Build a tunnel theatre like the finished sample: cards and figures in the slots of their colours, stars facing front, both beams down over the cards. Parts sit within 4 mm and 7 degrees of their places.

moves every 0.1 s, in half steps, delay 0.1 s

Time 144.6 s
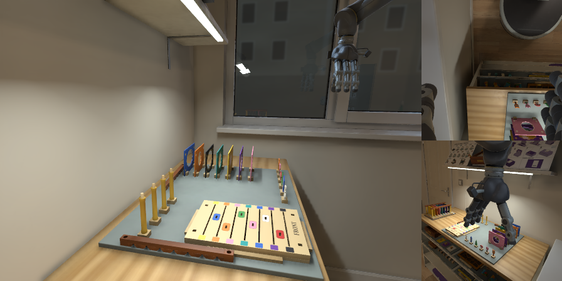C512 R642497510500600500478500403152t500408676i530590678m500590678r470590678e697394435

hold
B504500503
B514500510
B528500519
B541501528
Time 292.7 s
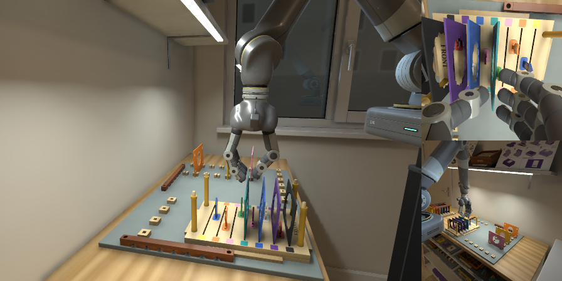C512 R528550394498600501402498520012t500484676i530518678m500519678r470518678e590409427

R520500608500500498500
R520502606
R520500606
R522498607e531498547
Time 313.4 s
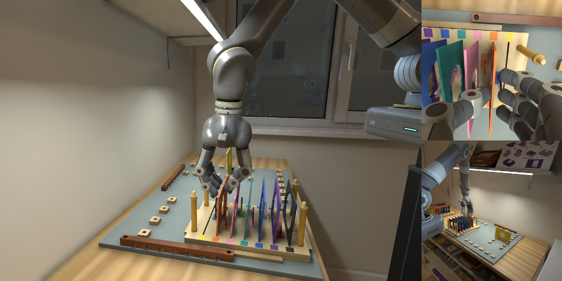C512 R510557383497600508402495520006t500489676i530518678m500519677r470518678e573421416

Rt500495500m500500501
Rt500494500
hold
R500498500
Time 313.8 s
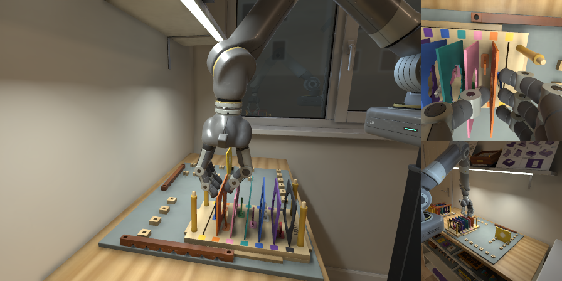C512 R510557383497600508402495520012t500484676i530518678m500519678r470518678e573421416

R500484502
R499470504
R502470512
R504480527
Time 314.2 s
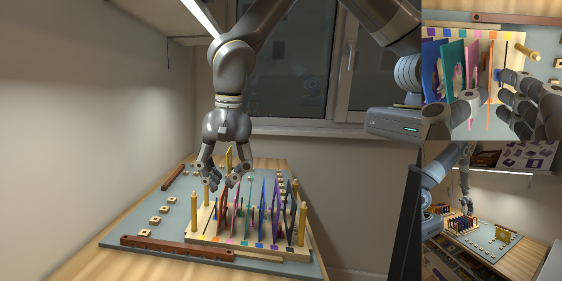C512 R510552385496600508402495520012t500483676i530518678m500519678r470518678e576418416

R506490550
R508496568498500498500
R511500589e518492553
R512502603496500499500
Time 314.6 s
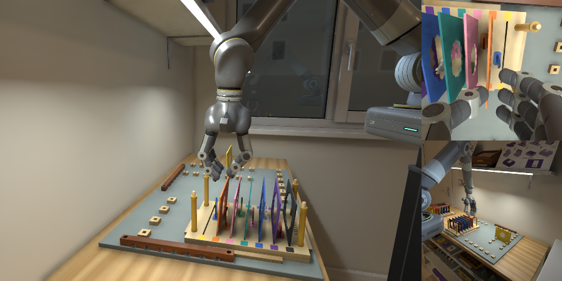C512 R512551398497600507402496520012t500483676i530518678m500519678r470518678e580416424

R513500609
R513498609498500498500
R513500609498500498500
R513500609
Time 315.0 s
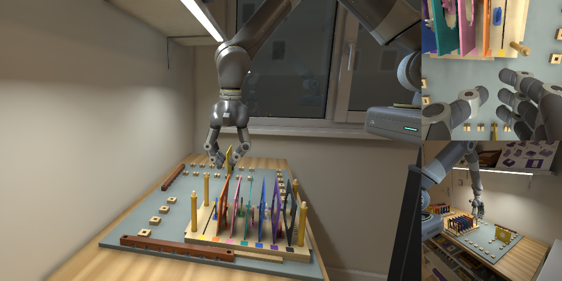C512 R514551422498600505402497520012t500483676i530518678m500519678r470518678e586414436

R513500611498500500500e528506557
R513500609496500499500
R513500609
R513500609498500498500
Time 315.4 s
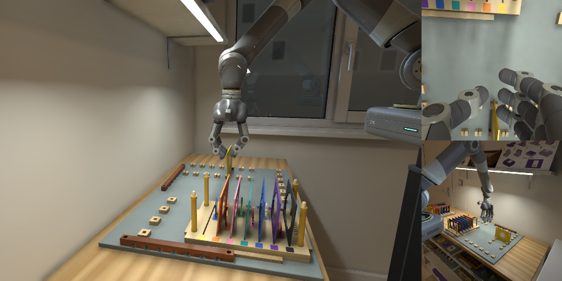C512 R517551447498600503402498520012t500483676i530518678m500519678r470518678e592416448

R514500607498500498500
R514500607
R512500605498500500500e521520550
R510500595e517522547
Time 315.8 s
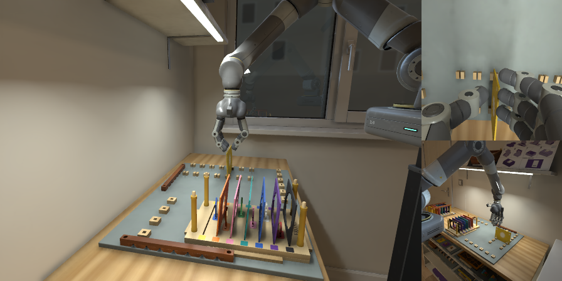C512 R520551470499600501402499520012t500483676i530518678m500519678r470518678e596419459

R509500572
R507500548500500498500
R503500521
R499500506
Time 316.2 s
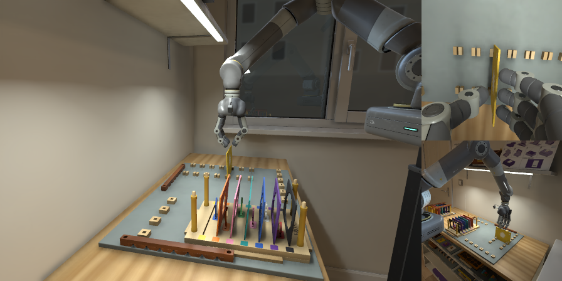C512 R522551482500600500402500520012t500483676i530518678m500519678r470518678e598422464

R500500500
hold
R500502500
R498518500
R498534500
